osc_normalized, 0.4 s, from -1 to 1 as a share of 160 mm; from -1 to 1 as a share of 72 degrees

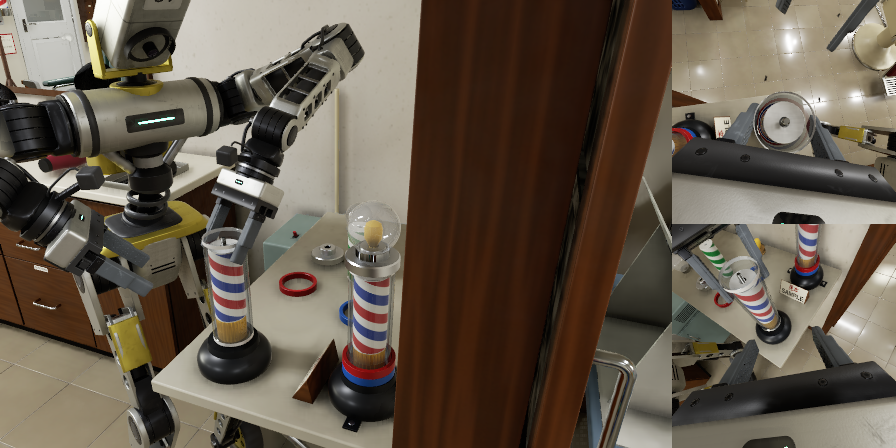R 446 -189 1036, 24 66 -71, 94 -34 1, 76. L 440 -53 1024, 6 -57 -82, -99 -11 0, 67. Base. Camera 1098 -396 1399, -68 60 -42, 66 75 0

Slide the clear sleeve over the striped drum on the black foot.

[0.000, 0.000, 0.000, 0.000, 0.000, 0.000, -0.38, 0.001, 0.000, -0.030, 0.001, -0.004, 0.000, -0.13, 0.000, 0.000, 0.000]
